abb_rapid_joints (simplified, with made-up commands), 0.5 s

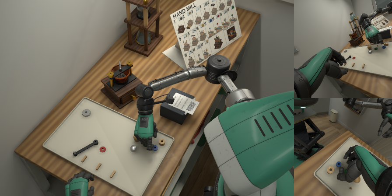R joints 88 66 -74 111 121 -79 -44, 402 -171 899, -25 -2 -97, -1 100 -2, 18, tips 17 23 107, 17 70 108, 6 43 74, -10 40 66, -22 39 60. L joints 66 47 -43 94 114 -57 -35, 564 85 968, 1 -55 -83, -41 76 -51, 16, tips 15 -32 124, 21 -62 125, 4 -62 125, -13 -63 122, -28 -65 109. Torso joints 178. Base. Camera 256 473 2004, 16 -61 -78, -97 -25 -1
T_ROB_R: MoveAbsJ [87.6,66.3,-73.9,111.4,120.7,-78.8,-43.7], v10, fine, tool0;
T_ROB_R: g_MoveTo 18.3;
T_ROB_R: Set_thumb [16.9,23.3,106.7];
T_ROB_R: Set_index [16.8,69.9,108.2];
T_ROB_R: Set_middle [6.3,43.4,74.4];
T_ROB_R: Set_ring [-10.3,40.4,65.9];
T_ROB_R: Set_little [-21.6,38.9,59.6];
T_ROB_L: MoveAbsJ [65.7,47.4,-42.8,93.8,114.3,-57.3,-35.3], v10, fine, tool0;
T_ROB_L: g_MoveTo 15.6;
T_ROB_L: Set_thumb [15.3,-31.6,124.3];
T_ROB_L: Set_index [21.0,-62.3,125.0];
T_ROB_L: Set_middle [3.8,-62.1,125.3];
T_ROB_L: Set_ring [-12.6,-62.6,121.6];
T_ROB_L: Set_little [-27.8,-65.0,109.2];
Set_torso [178.1];
Set_base [0.0,0.0,0.0];

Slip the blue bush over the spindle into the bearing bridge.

T_ROB_R: MoveAbsJ [86.8,65.4,-74.1,111.5,120.7,-79.1,-45.0], v20, fine, tool0;
T_ROB_R: g_MoveTo 18.8;
T_ROB_R: Set_thumb [16.2,23.4,106.7];
T_ROB_R: Set_index [16.5,69.8,108.2];
T_ROB_R: Set_middle [6.3,43.4,74.5];
T_ROB_R: Set_ring [-10.3,40.3,65.8];
T_ROB_R: Set_little [-21.4,38.8,59.4];
T_ROB_L: g_MoveTo 15.7;
T_ROB_L: Set_thumb [15.4,-31.4,124.3];
T_ROB_L: Set_index [21.0,-62.4,124.8];
T_ROB_L: Set_middle [3.9,-62.6,125.0];
T_ROB_L: Set_ring [-12.6,-63.1,121.7];
T_ROB_L: Set_little [-27.8,-64.2,109.2];
Set_base [0.0,0.1,0.0];
